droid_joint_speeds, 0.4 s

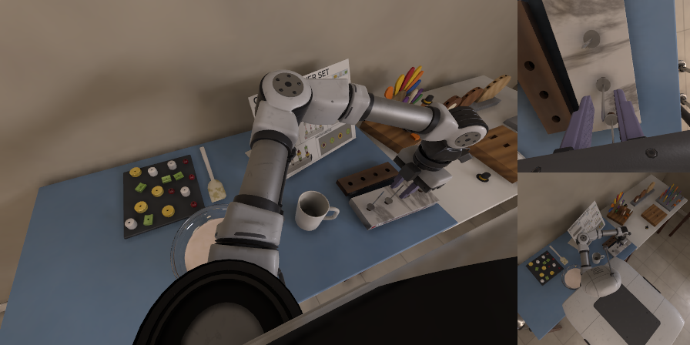R joints 28 103 99 93 77 81 -26, 396 -522 104, 0 0 -100, -100 4 0, 25. Torso joints 681. Base. Head -22 52. Camera 240 -28 606, 57 -23 -79, -38 -93 0

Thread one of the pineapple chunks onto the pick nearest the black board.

[-0.15, 0.15, -0.17, 0.06, -0.15, 0.14, 0.07, 0.58, 0.000, 0.000, 0.000, 0.000, 0.00, 0.00]
